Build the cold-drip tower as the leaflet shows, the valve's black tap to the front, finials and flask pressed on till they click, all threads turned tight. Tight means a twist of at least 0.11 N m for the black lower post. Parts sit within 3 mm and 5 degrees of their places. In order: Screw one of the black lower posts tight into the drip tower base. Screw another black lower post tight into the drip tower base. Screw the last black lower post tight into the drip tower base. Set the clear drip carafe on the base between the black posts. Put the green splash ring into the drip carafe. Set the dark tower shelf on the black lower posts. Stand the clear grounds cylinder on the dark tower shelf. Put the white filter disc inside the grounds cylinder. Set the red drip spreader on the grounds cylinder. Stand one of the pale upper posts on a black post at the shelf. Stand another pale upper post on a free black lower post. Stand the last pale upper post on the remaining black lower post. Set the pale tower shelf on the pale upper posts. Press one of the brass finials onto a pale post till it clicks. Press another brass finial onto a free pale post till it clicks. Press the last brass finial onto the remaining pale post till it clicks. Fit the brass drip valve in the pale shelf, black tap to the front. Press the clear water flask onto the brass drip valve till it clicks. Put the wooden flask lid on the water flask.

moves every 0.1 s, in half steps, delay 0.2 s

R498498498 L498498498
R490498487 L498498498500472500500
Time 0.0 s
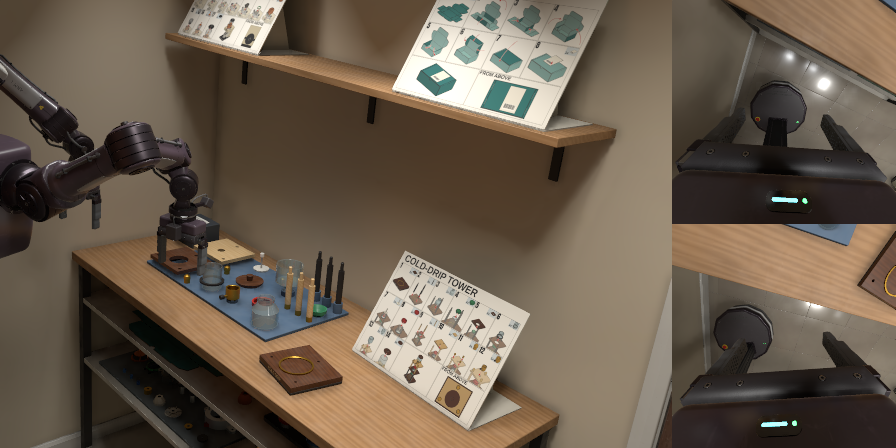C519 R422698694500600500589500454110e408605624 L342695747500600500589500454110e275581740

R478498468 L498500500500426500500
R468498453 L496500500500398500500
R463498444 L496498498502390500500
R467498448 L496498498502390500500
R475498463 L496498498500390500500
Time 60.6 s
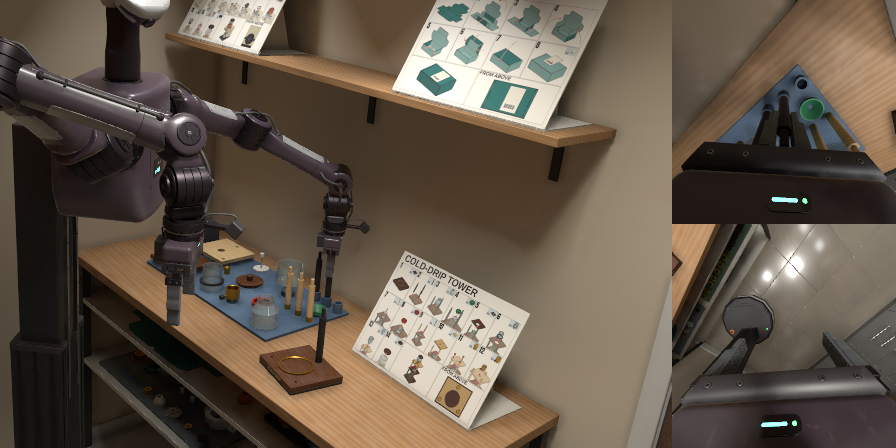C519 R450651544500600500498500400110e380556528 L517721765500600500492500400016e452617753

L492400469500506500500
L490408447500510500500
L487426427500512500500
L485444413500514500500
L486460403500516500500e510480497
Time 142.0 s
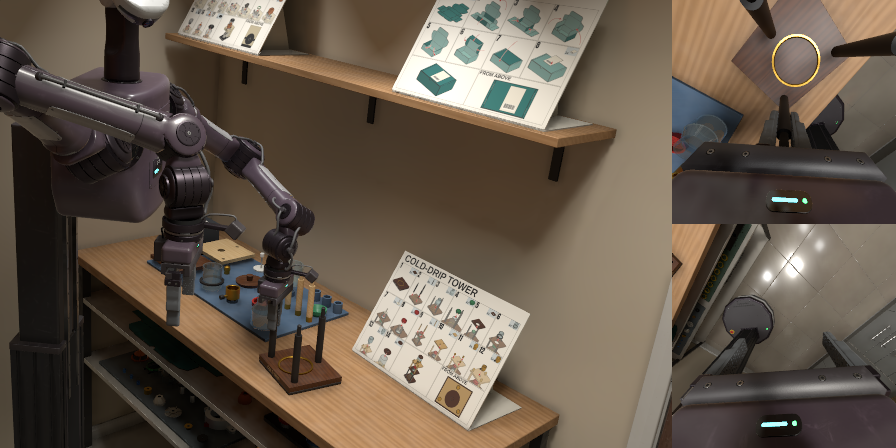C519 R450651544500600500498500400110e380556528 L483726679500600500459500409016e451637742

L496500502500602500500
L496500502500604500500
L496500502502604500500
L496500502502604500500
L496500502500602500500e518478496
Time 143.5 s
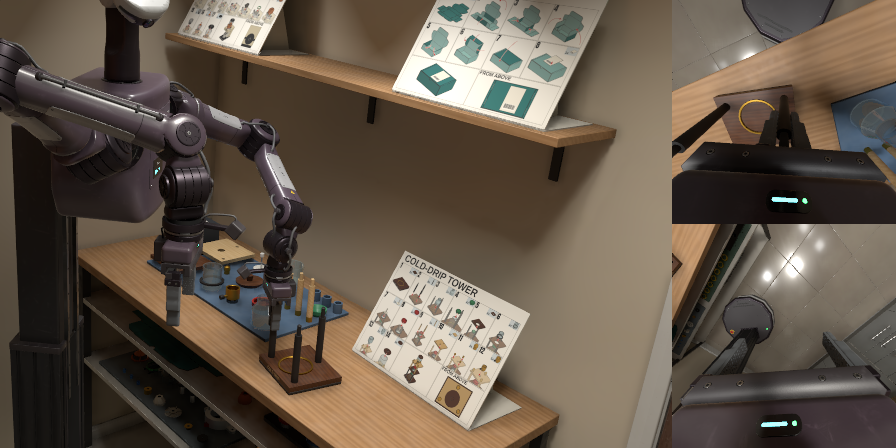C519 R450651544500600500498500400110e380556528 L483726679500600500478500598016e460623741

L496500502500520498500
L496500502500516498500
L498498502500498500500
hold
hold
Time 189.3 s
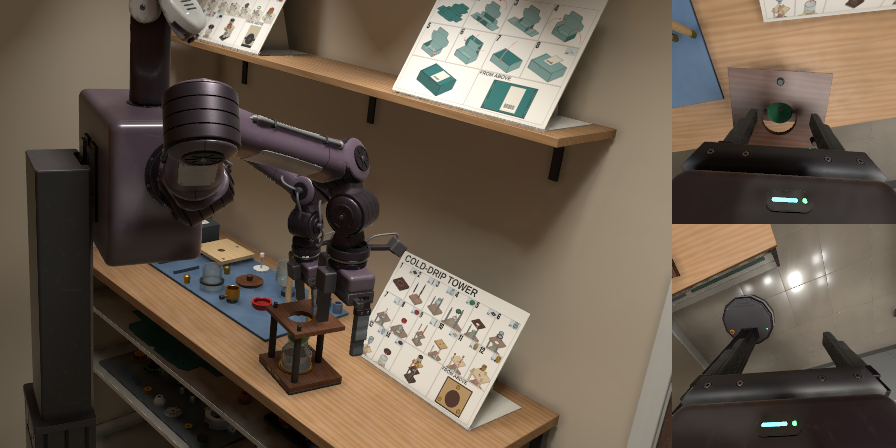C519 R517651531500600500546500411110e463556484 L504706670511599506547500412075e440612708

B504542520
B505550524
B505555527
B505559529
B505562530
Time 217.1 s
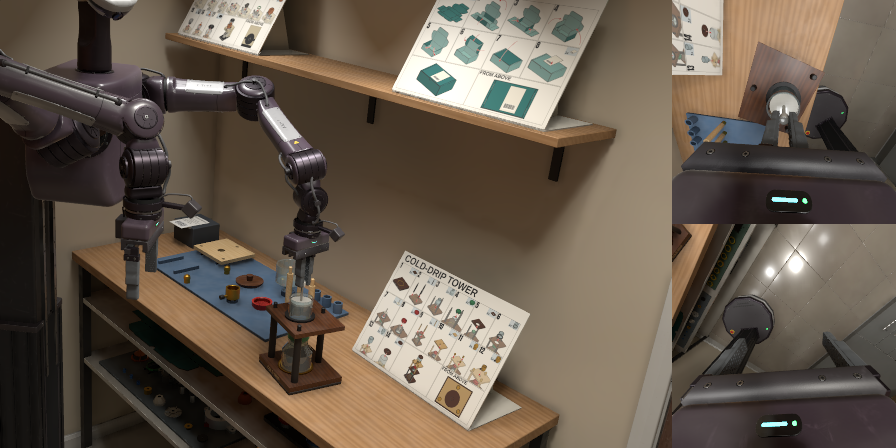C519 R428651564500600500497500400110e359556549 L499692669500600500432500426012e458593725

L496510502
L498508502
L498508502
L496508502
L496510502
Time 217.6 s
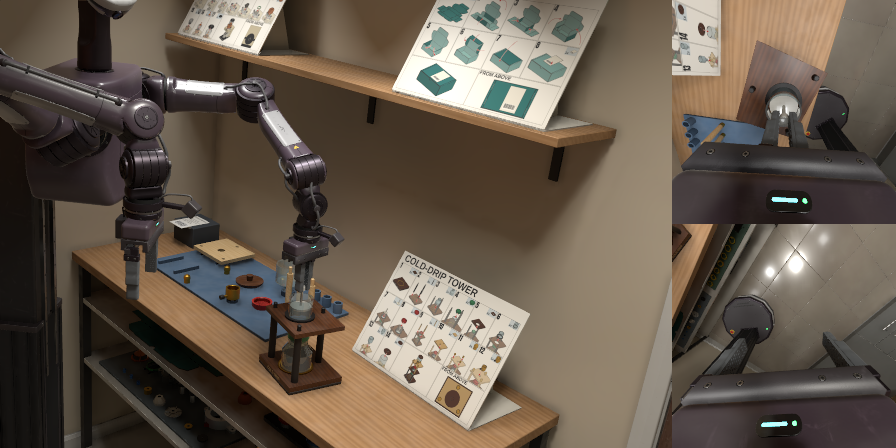C519 R428651564500600500497500400110e359556549 L499695669500600500432500426012e458594724

L496510502
L498510502
L498508502
L498508502
L498508502
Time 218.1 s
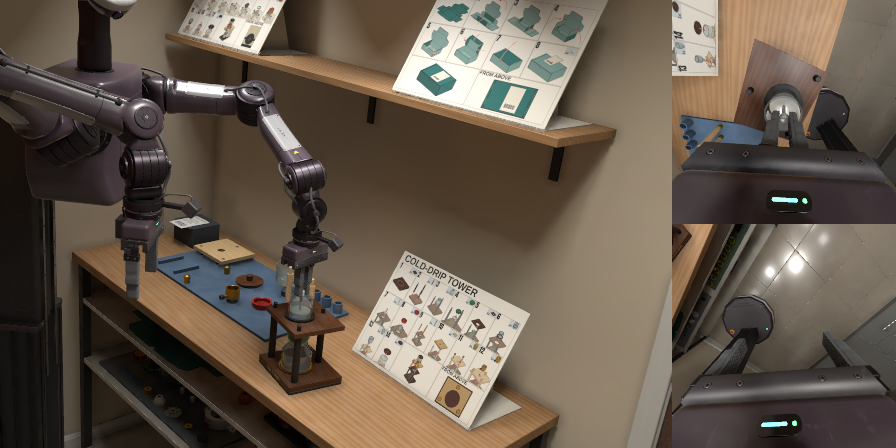C519 R428651564500600500497500400110e359556549 L499698669500600500432500426012e458596723

L496510502
L496510502
L498508502
L498508502
L498510502
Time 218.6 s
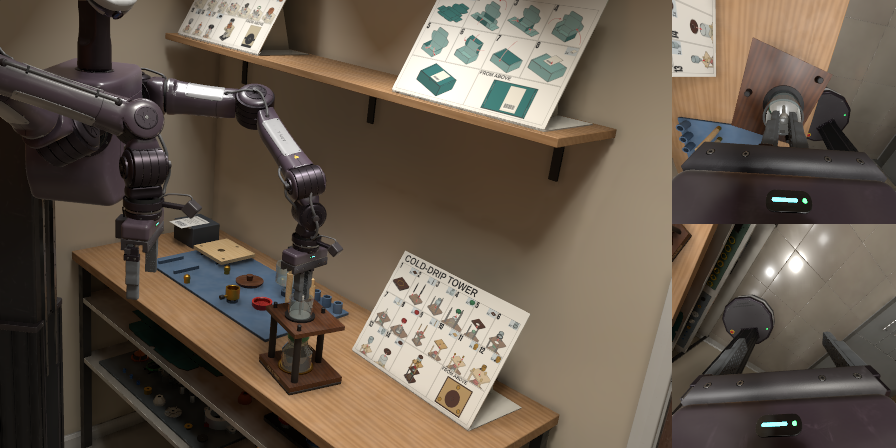C519 R428651564500600500497500400110e359556549 L499701669500600500432500426012e458598723

L496510502
L496508502
L496508502
L498508502
L498504502
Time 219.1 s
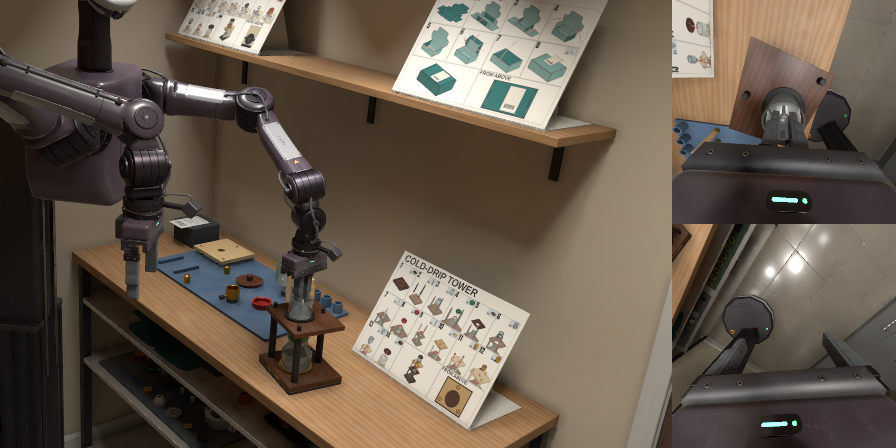C519 R428651564500600500497500400110e359556549 L499704669500600500432500426012e458600722

hold
hold
L498502502500500500510
L498502502500500500509
hold
hold
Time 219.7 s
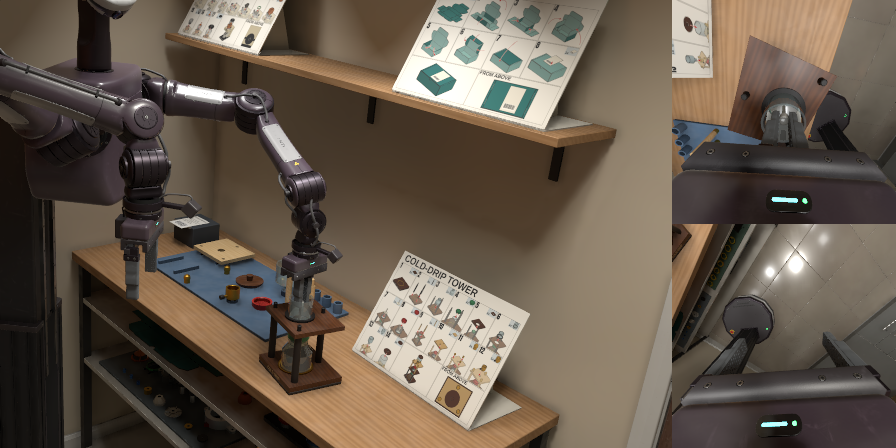C519 R428651564500600500497500400110e359556549 L499705669500600500432500426013e458600722

hold
hold
hold
hold
L496476502
L496456502
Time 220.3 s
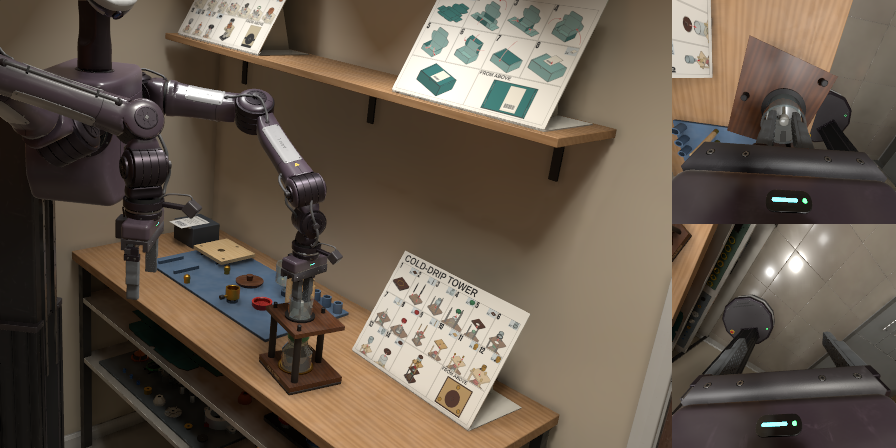C519 R428651564500600500497500400110e359556549 L499705669500600500432500426021e458601722

L493452509500496498500e500470516
L482462520500492498540e497474529
L467482540498484496540e493482561
L451500560495476495540
L444518573493472493540
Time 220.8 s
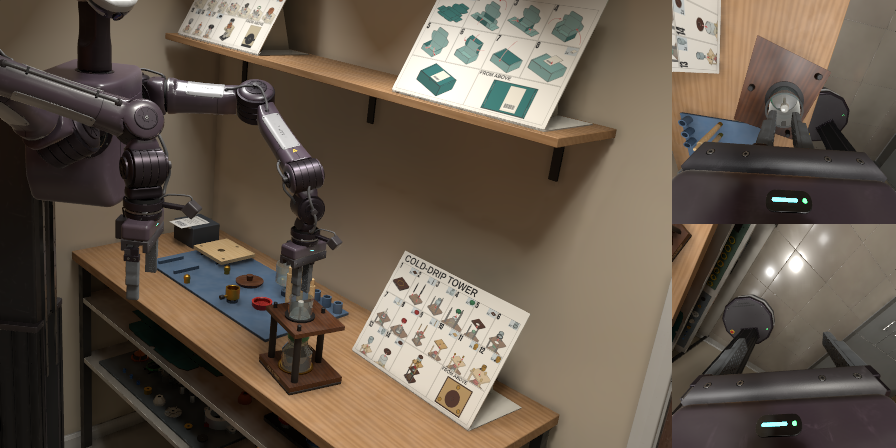C519 R428651564500600500497500400110e358557550 L498696671501600500434500424021e458595727

L441532580495470493540
L445538579495468493533
L449542581495468493500
L455542582497470492500e459518575
L458544584497470490500e454516568
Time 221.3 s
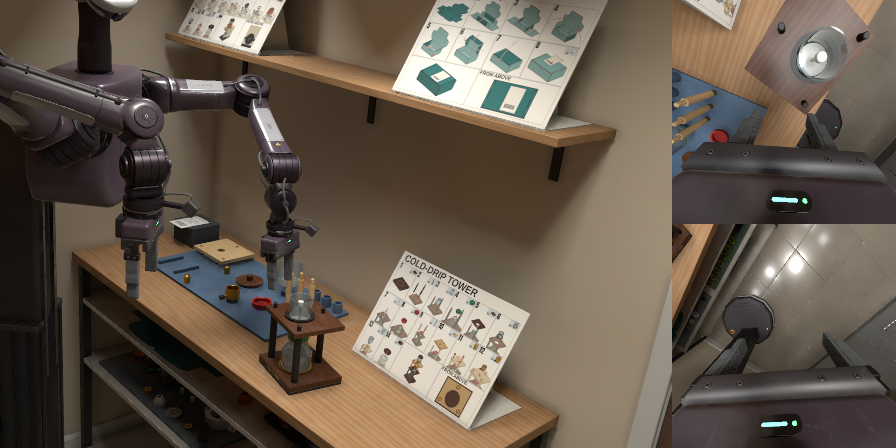C519 R428651565500600500497500400110e358557550 L484702690508600496457500410071e451597753

L464544587497468490500e450516567
L469546592499468492500
L477544593499470490500e437528562
L479544593499470490500e432532557
L485544594499470490500
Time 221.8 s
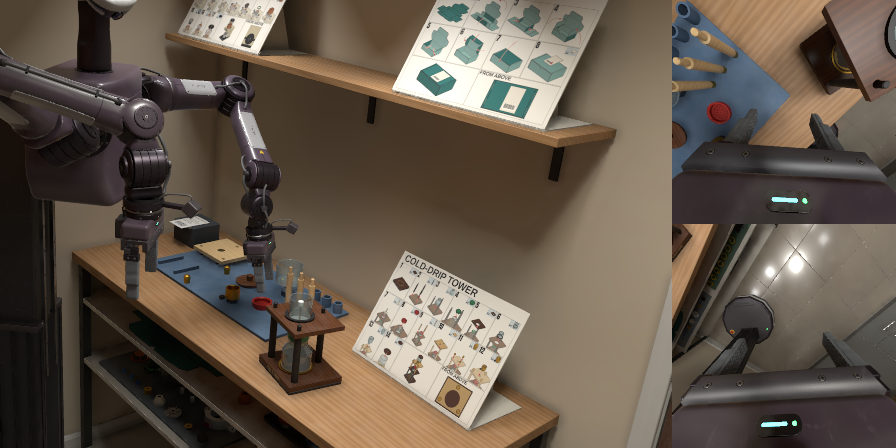C519 R428651564500600500497500400110e359556549 L473716716519598498489500401076e434604776

L489546594501470490500
L493548593501470492500e451522528
L497548589501472492500
L497548579501476492500
L497544563501480494500
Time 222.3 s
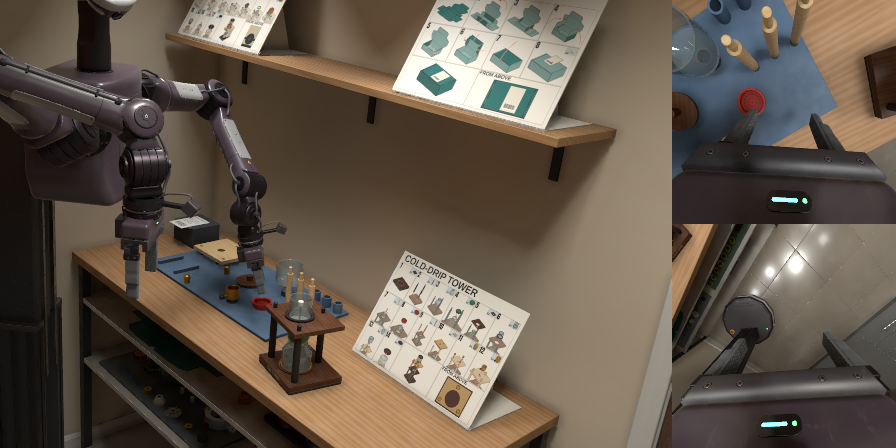C519 R428651565500600500497500400110e359557549 L471727740526596504515500401076e421609785

L497536539502488496500
L498528518502494498500
L499514506
hold
hold
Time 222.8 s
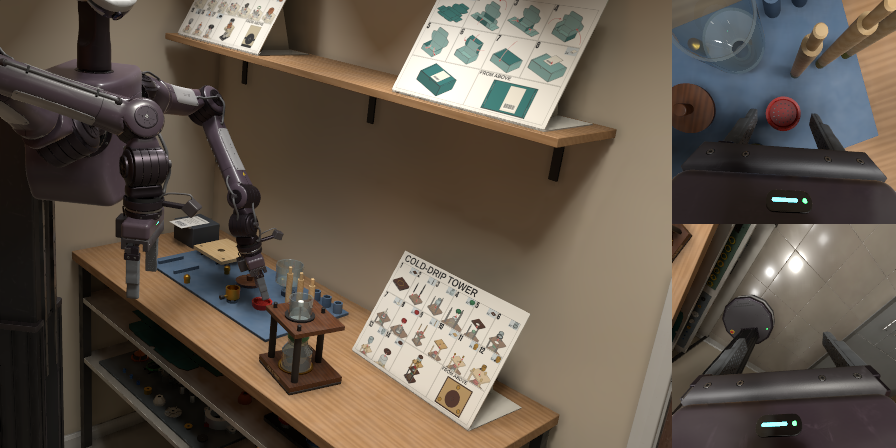C519 R428651565500600500497500400110e359557549 L471739754529595510530500405076e418614786

L498498500
L498502500
L500516500
L500530498
L498532498
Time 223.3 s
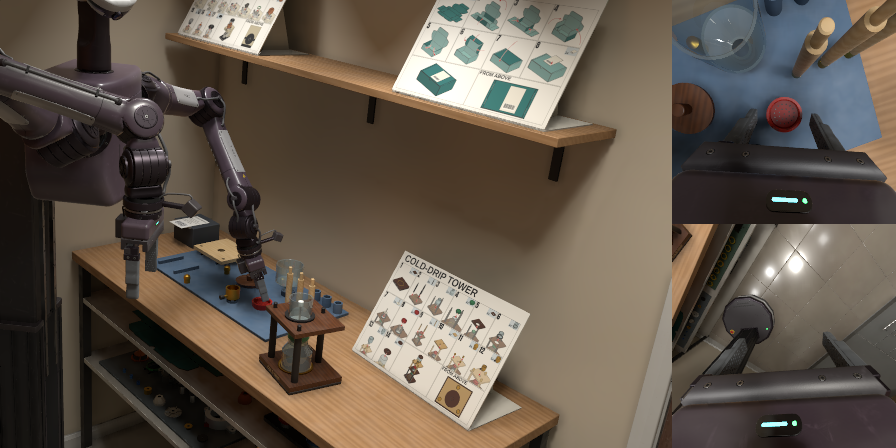C519 R428651565500600500497500400110e359557549 L471741755530595510530500405076e419615785

L498526500
L498514500
L498502500
hold
L498498500500500498460
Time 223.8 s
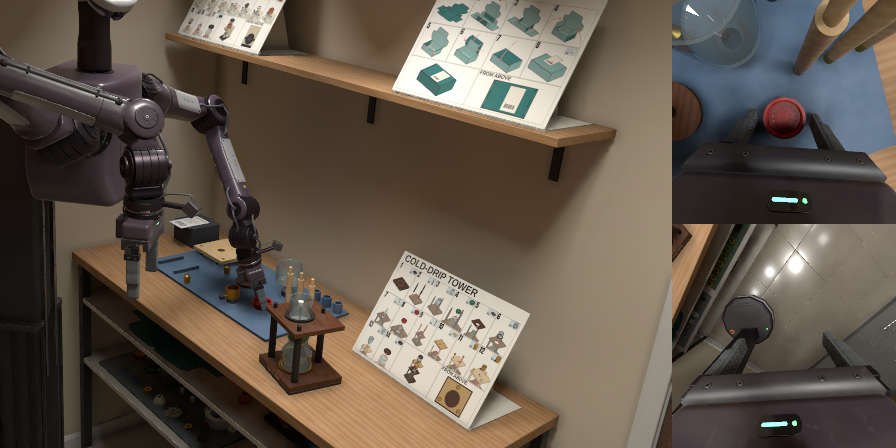C519 R428651565500600500497500400110e359557549 L471747754529595510530500405076e421618783

L498498500500500500460
L498500500500500500460
L500500500500500500460
L498500500500500500490
L498500500500500500490
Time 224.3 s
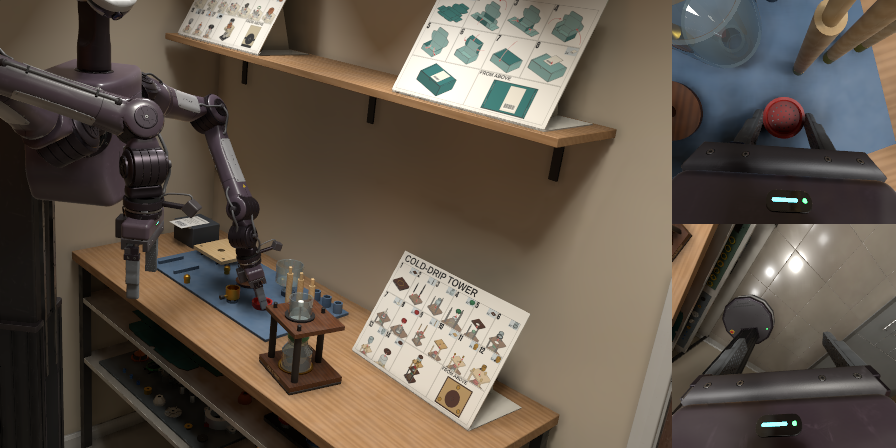C519 R428651565500600500497500400110e359557549 L471747754530595509530500405058e421618783

L498500500500500500490
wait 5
L498482498e500486504
L501462492500502500500e493476511
L509444473500508500500e497474508
L516436452500514500500e504476503
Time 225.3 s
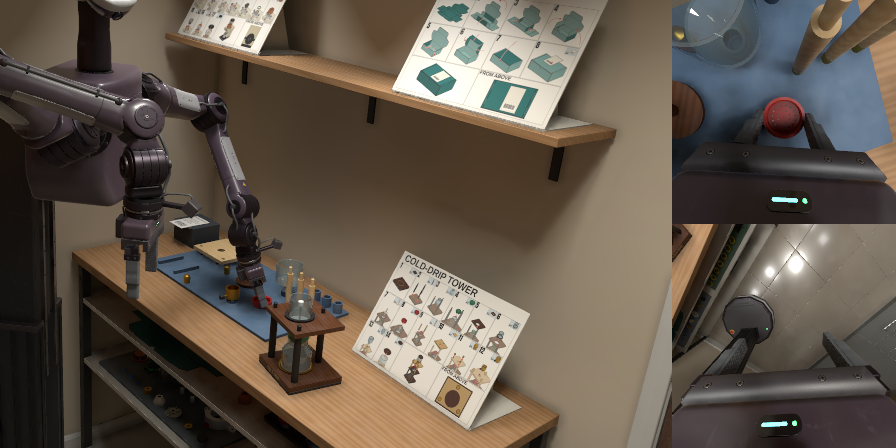C519 R428651565500600500497500400110e359556549 L471743754530595509529500404058e420616784

L522434435500516500500e514482496
L525434424500518500500e523486489
L527436420500522500500e532482484
L527440420500522500500
L528442418500522500500
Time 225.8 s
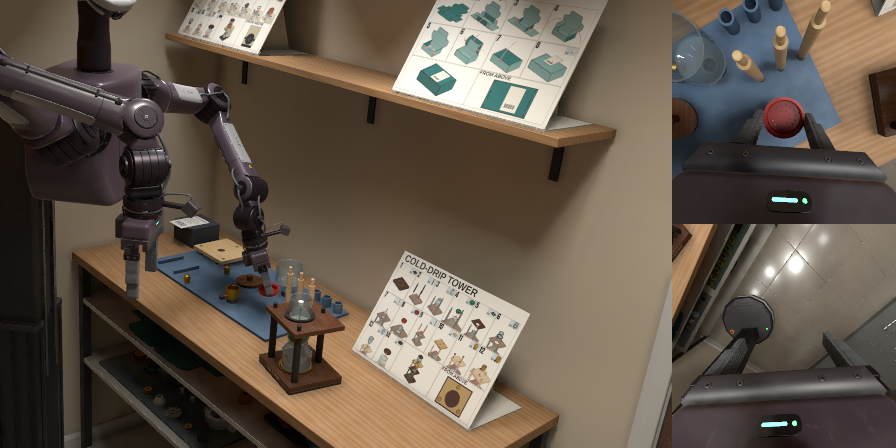C519 R428651565500600500497500400110e359556549 L476727738531595505516500401058e422611784

L528444416500522500500
L526444416500522500500
L526444418500522500500e550480460
L526444418500522500500
L528444418500522500500
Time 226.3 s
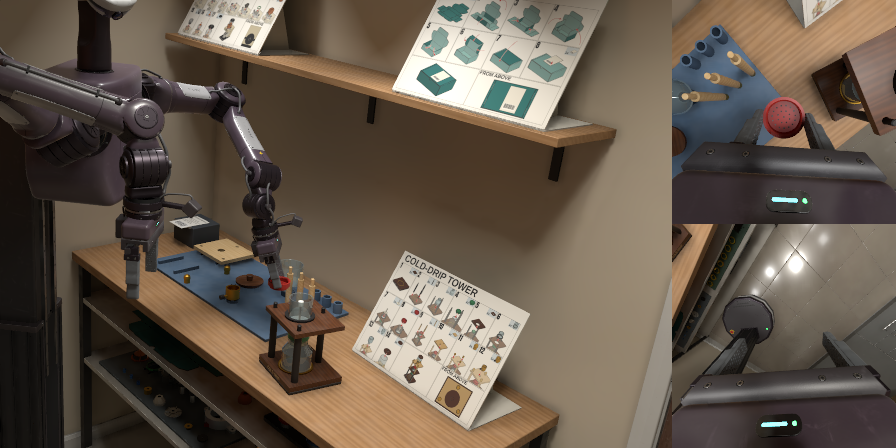C519 R428651564500600500497500400110e359556549 L484711715531595498494500400058e433608777

L528444418500522500500
L526444416500522500500
L526446416500524500500e541478441
L528450416500524500500e541472437
L526462418500522498500
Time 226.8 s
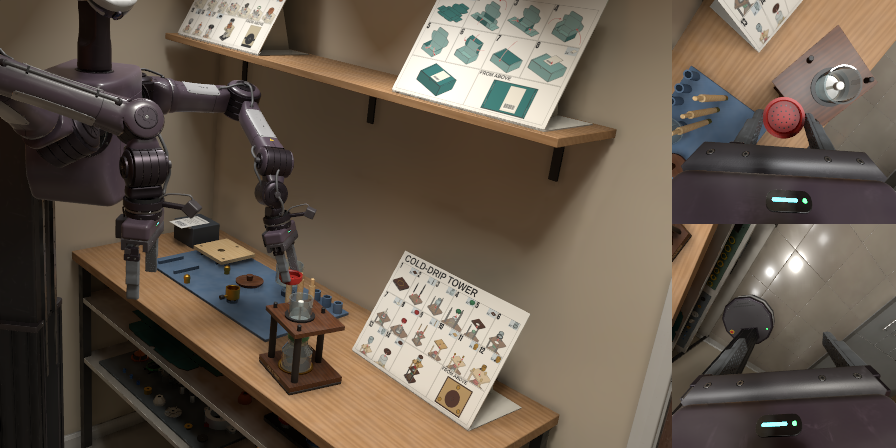C519 R428651564500600500497500400110e359556549 L493695689529595491471500404058e447601760

L523476425500520500500
L519494439498516500500
L513512460498512498500
L506524481
L502526496500502500500
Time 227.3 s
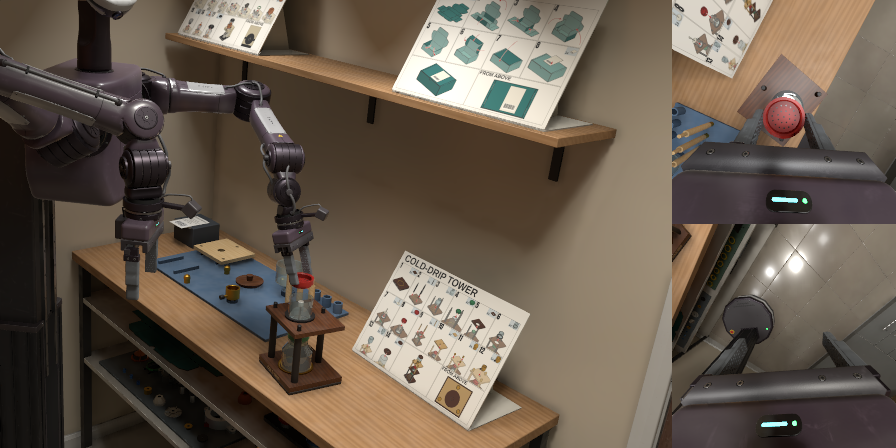C519 R428651564500600500497500400110e359556549 L499691670528595486455500411058e454600746

L498516500
hold
hold
hold
L496500502
L497504504
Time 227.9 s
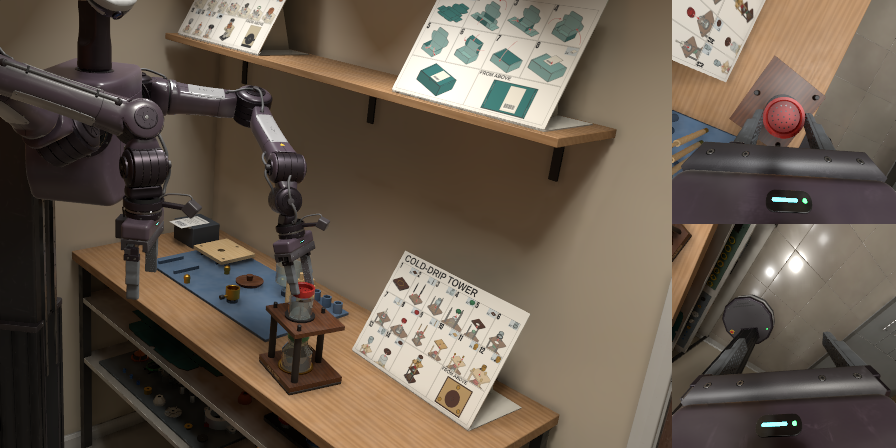C519 R428651564500600500497500400110e359556549 L499694669527595486454500411058e455602744

L498506504
L498506504
L496508502
L496508502
L498506502
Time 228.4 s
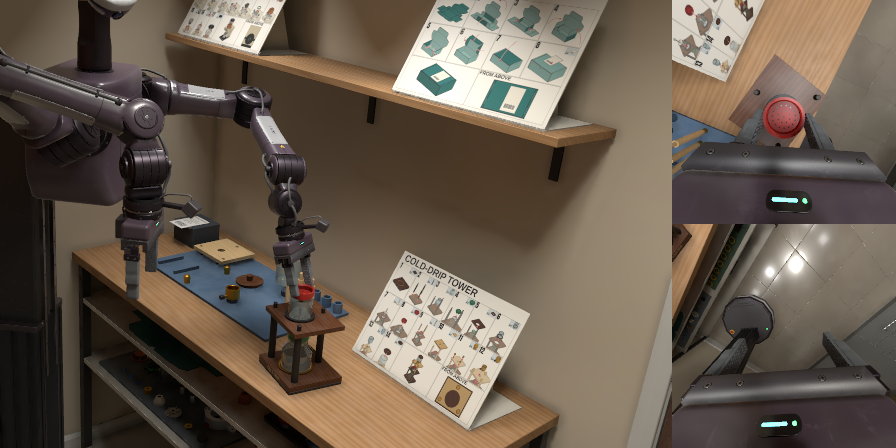C519 R428651564500600500497500400110e359556549 L499696669527595486454500411058e454603744

L498506502
L498508502
L498508502
L498504502e503496492
L498504502
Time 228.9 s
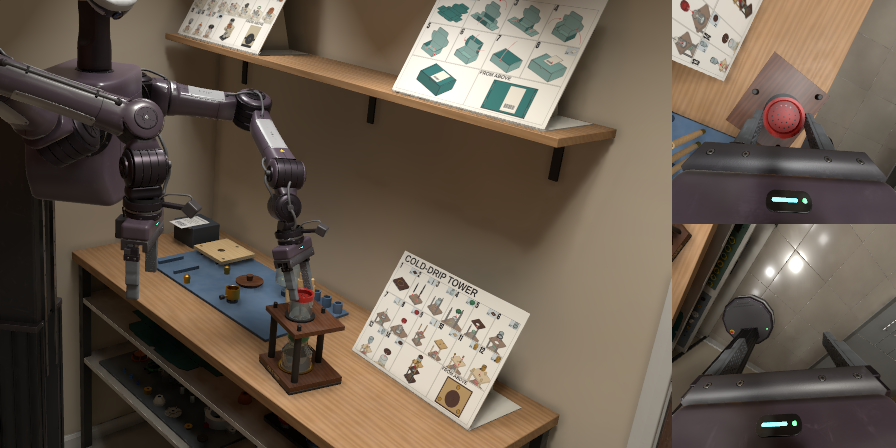C519 R428651564500600500497500400110e359556549 L499698669527595486454500411058e454604744

hold
L498500502
hold
hold
hold
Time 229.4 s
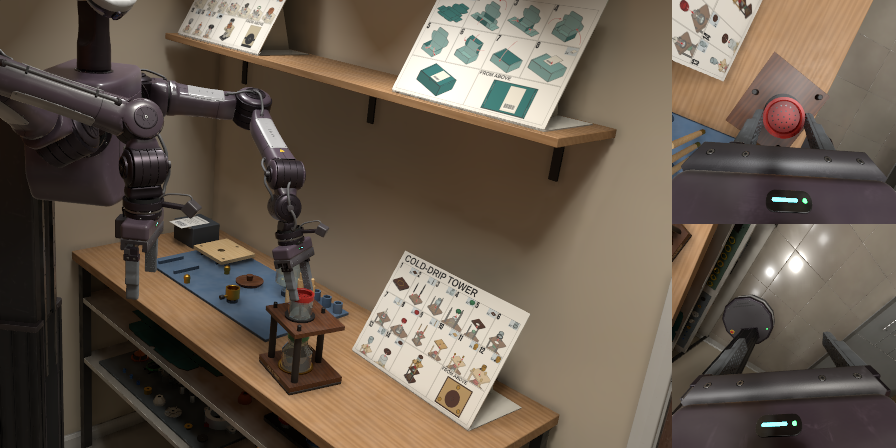C519 R428651564500600500497500400110e359556549 L499699669527595486454500411058e455603743

hold
hold
L498500502500500500512
hold
hold
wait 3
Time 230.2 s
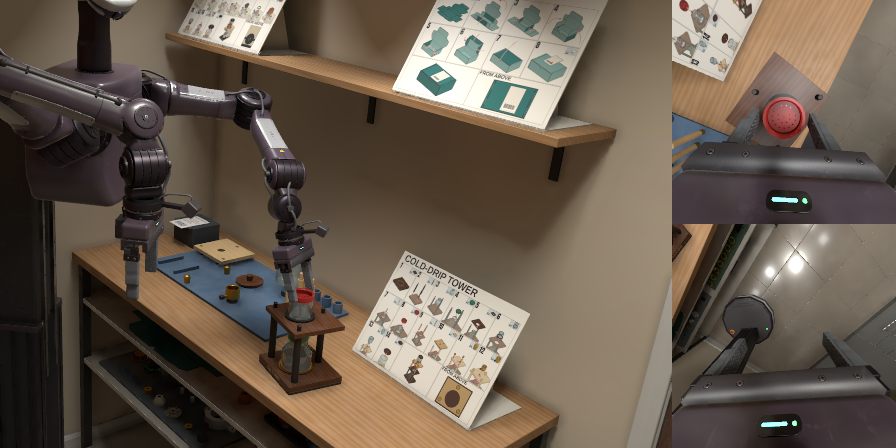C519 R428651564500600500497500400110e359556549 L500699669527595486454500411070e455603743

L496476502
L497456506500500498464
L498454520
L503462538500498500500
L506482566500496500500
L509502590500496498500e473492562
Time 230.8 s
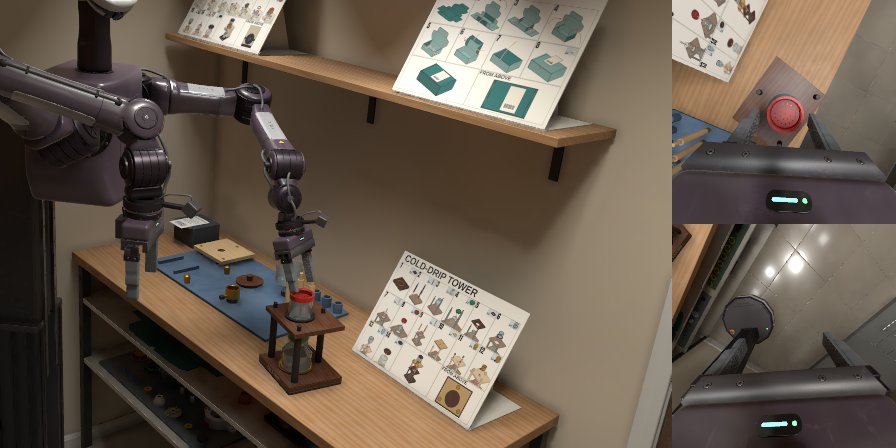C519 R428651564500600500497500400110e359556549 L500692671528595486454501411063e454600746

L508518600498494498500
L508526600498494498500
L508534600500494500500
L508538596500496500500e465510546
L510538596500496498500e465508543
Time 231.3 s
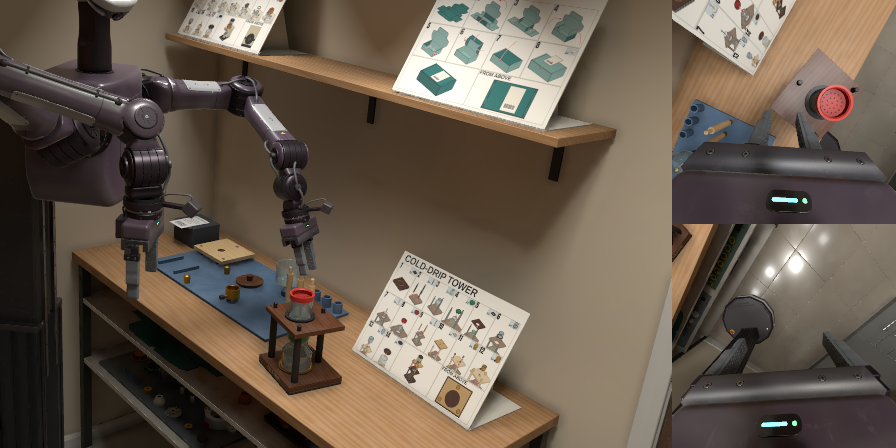C519 R428651565500600500497500400110e359557549 L502693694530595486458500409034e446600763

L510540596500494498500e466514536
L507540594500494498500e468514532
L507540594500494498500e473512525
R496500502 L508534586e476510521
L507528572500496498500e484508514
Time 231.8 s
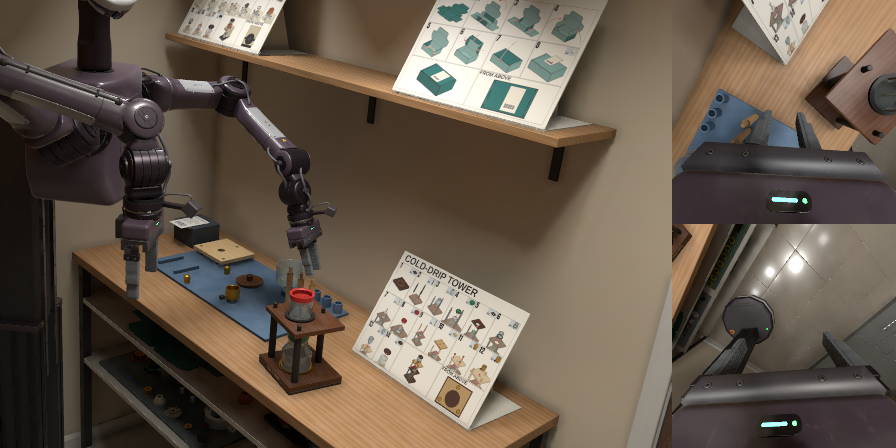C519 R428651564500600500497500400110e359556549 L506705723531594488463500407034e434603776

L504518550
L502512532500498500500
L500506514
hold
hold
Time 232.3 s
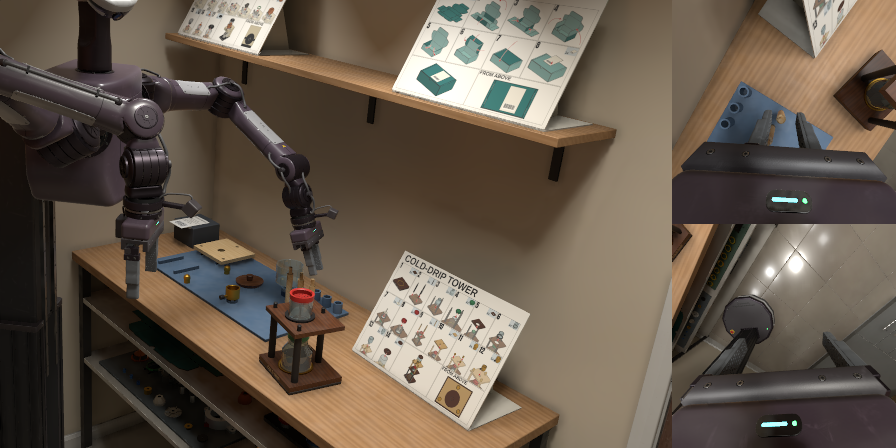C519 R428651565500600500497500400110e359557549 L508712738532594488465500406034e431605778

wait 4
L498498498
hold
hold
L498498500
L498500500
L498514500
L498530502
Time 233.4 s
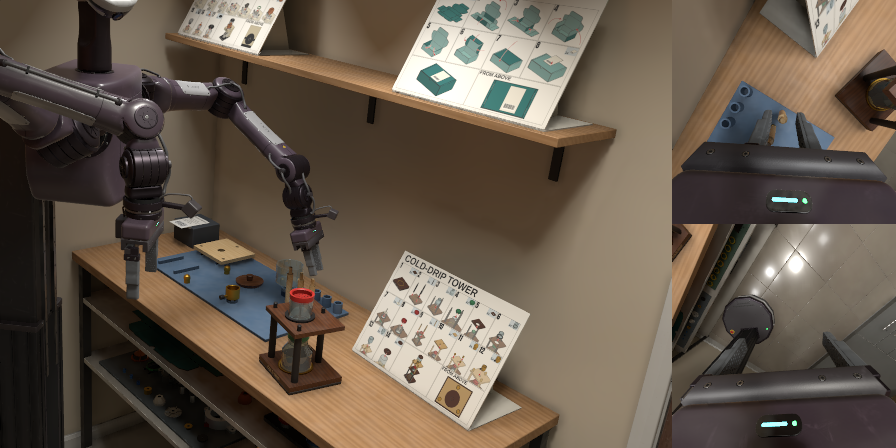C519 R428651565500600500497500400110e359557549 L508712737532594488465500406034e431605778

L498546502
L498558500
L496560500
L496552500
L498540500e514520480
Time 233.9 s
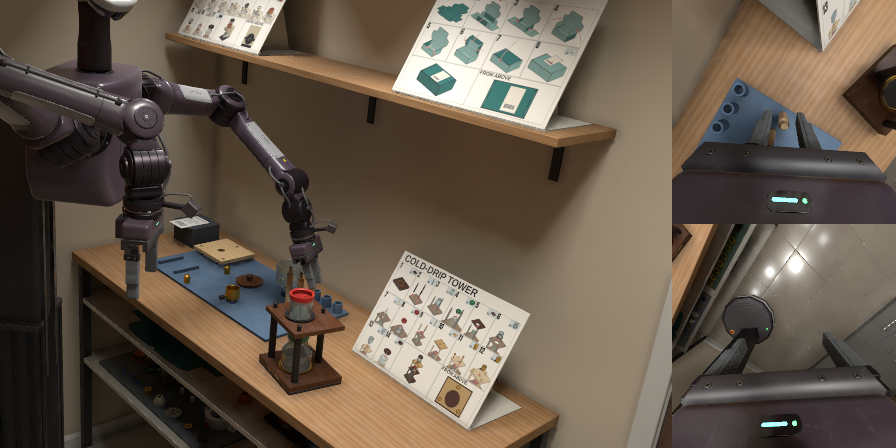C519 R428651565500600500497500400110e359557549 L508725737532594488465500406034e434612775

L498526500e510512485
L498512500e505508491
Le503504496
L498498500
L498498500500498498466
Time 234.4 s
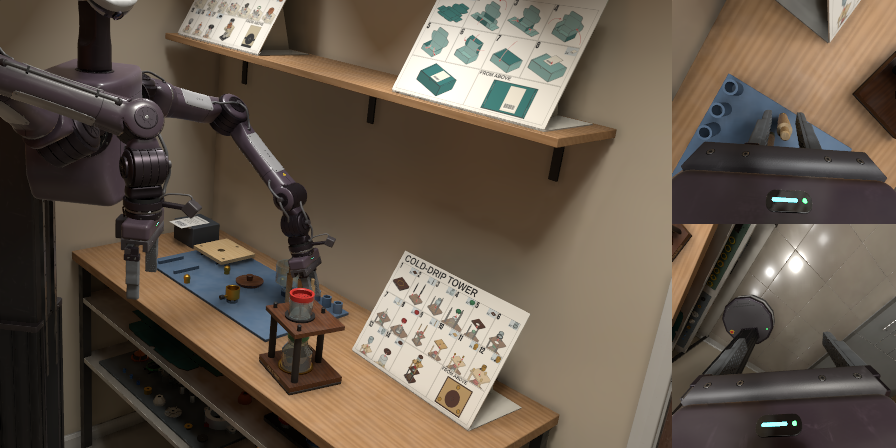C519 R428651565500600500497500400110e359556549 L508732737532594488465500406034e436615772

L498498500
L498498500500500500500
hold
hold
hold
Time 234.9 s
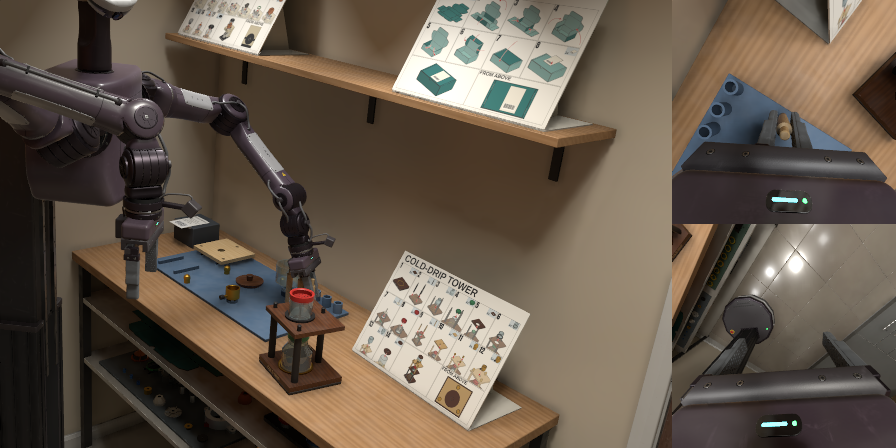C519 R428651565500600500497500400110e359557549 L508732737533594489466500406017e436615772

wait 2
L498478500
L500456498
L508444485
L520440465
L534436446e531476474
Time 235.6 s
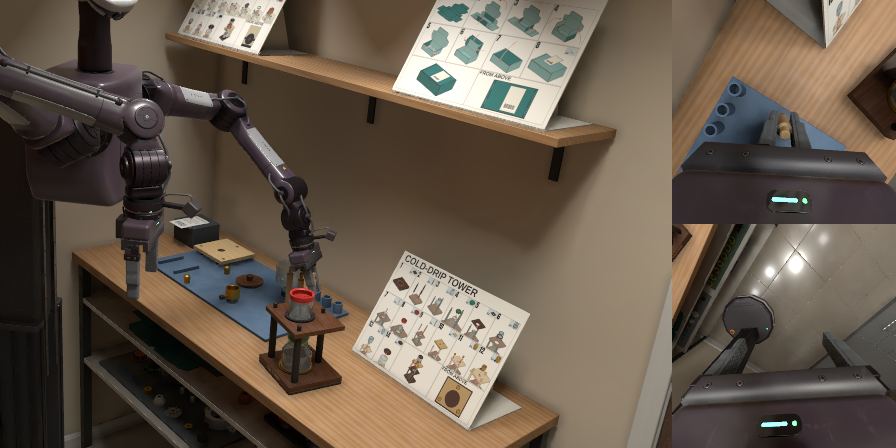C519 R428651565500600500497500400110e359557549 L509724736533594488466500406016e435611774

L540434431e540474463
L541436423
L537438419
L526438416
L516438415
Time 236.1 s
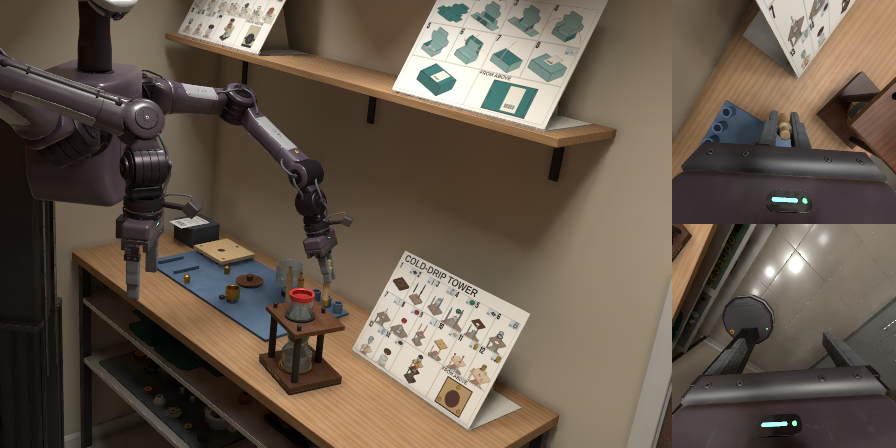C519 R429651564500600500497500400110e359557549 L519707717532594489466500406016e444605765

L505440411e532480450
L497442410e528476452
L487448409e527476452
L477454410
L474464421
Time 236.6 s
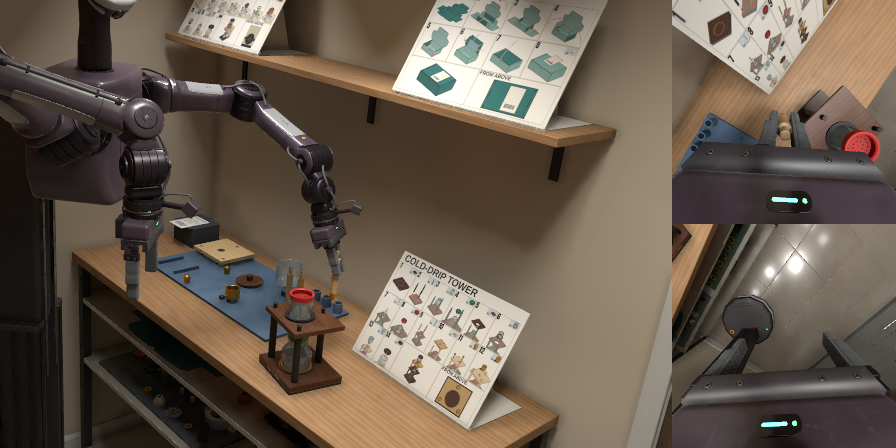C519 R428651564500600500497500400110e359557549 L520691692533594489466500406016e451600753

L476478436
L483498460
L490512481
L494514497
hold
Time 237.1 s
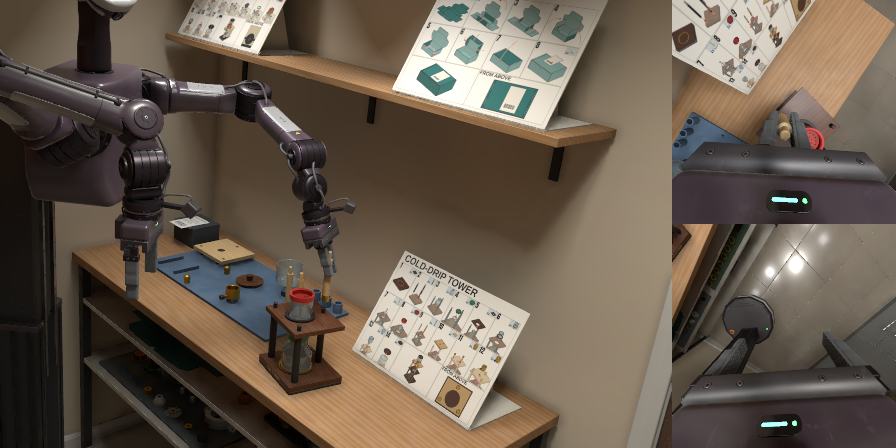C519 R428651564500600500497500400110e359557549 L516688677532594489466501406016e455599745

L498498502
hold
hold
hold
hold
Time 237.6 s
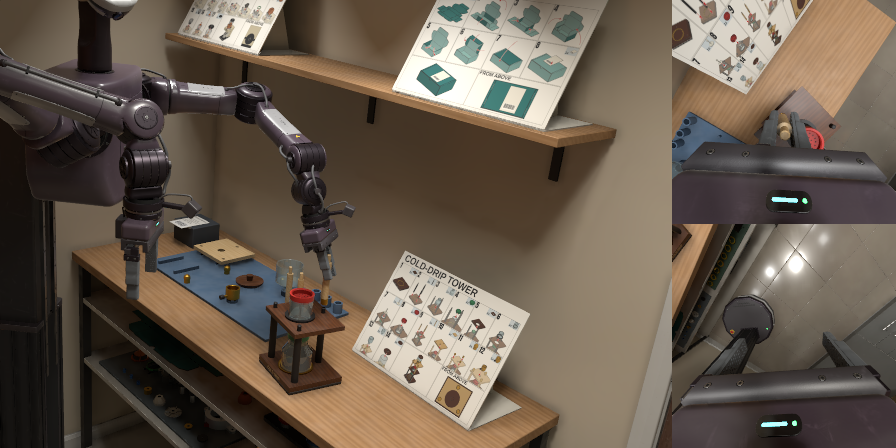C519 R428651564500600500497500400110e359557549 L515688677532594489466500406016e455600744

L498498504
hold
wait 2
L498500502
L498504502
L496506502
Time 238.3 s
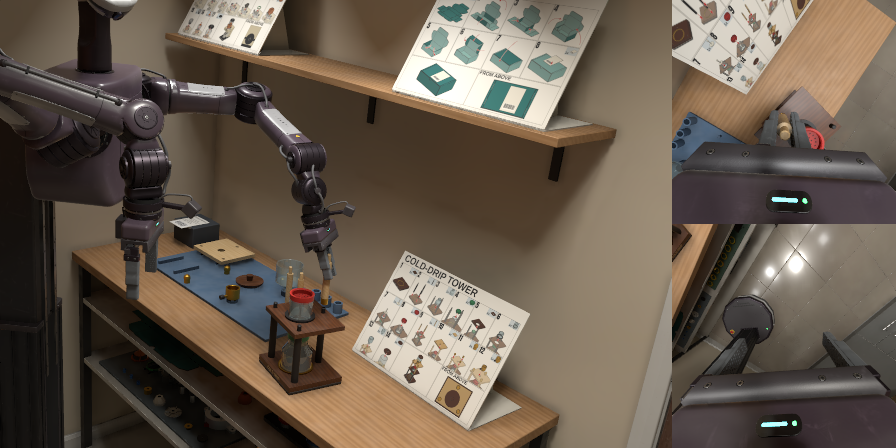C519 R428651564500600500497500400110e359557549 L516688677532594489466500406016e455600745

L496508502
L498510502
L498510502
L496508502
L496508502498500498500
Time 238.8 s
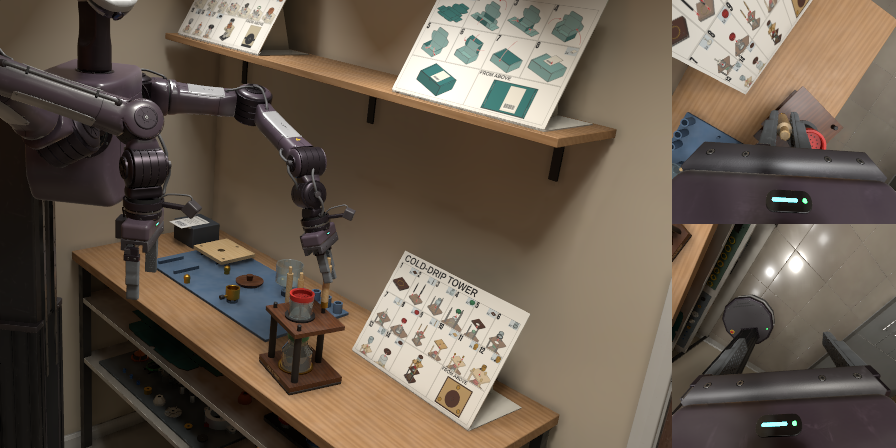C519 R428651564500600500497500400110e359557549 L516691677532594489466500406016e455601744

L498510502
L498510502
L498508502
L498508502
L498508502
